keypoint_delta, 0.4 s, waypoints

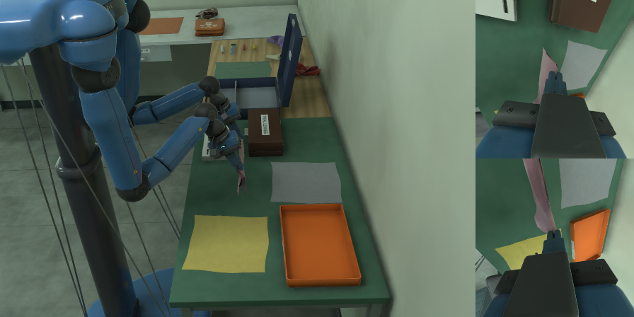R -39 909 1297, 42 91 0, 91 -42 0, 2. L -38 909 1498, 42 91 0, 91 -42 0, 3. Base. Camera 1070, -3 56 83, 100 5 0

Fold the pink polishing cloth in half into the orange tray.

R500500500496502499504498499 L500500500504498501496502501 B500500500
